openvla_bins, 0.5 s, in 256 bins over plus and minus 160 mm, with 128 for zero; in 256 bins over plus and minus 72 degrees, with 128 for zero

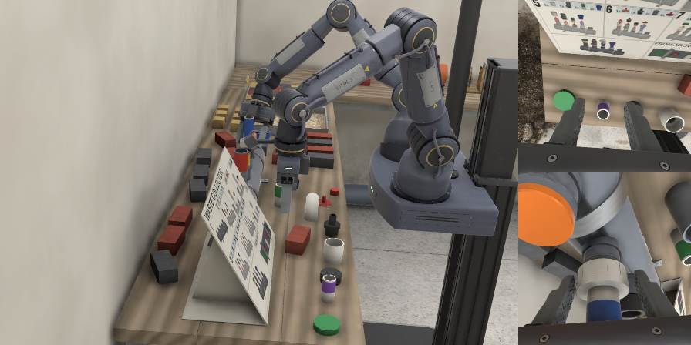R -33 -100 2067, -27 95 -13, 90 21 -37, 65. L 60 68 1425, -5 92 38, 7 -38 92, 43. Base. Camera 859, 5 -92 -38

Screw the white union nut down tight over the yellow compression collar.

126 128 128 133 33 88 150 128 128 128 128 128 128 100 128 128 128
